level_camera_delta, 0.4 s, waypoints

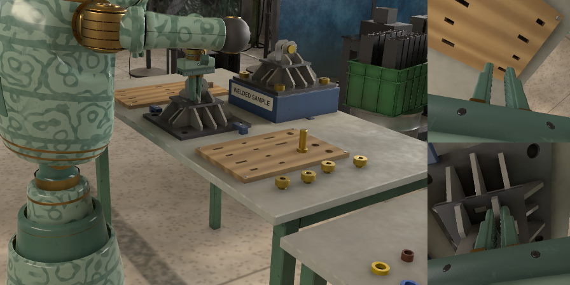R -46 455 1625, 0 100 0, -84 0 -54, 7. L -267 391 1950, -1 100 1, -66 0 -75, 18. Base. Camera 1376, 1 35 94, 100 -2 0

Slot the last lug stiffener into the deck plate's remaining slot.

R500505500500500500493 L500500500 B500500500
